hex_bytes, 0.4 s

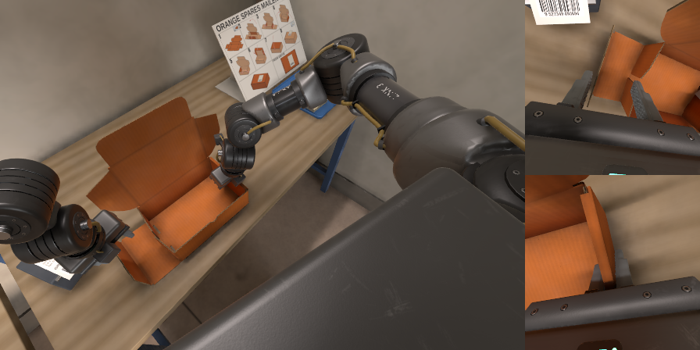R -114 662 445, -26 93 26, 72 0 70, 10. L -326 554 196, -10 96 25, 60 -14 79, 59. Base. Camera 685, 0 82 58, 100 0 0

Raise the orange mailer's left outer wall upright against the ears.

800800800800800800EFA7447BAAEB7BF8218E5759800800800
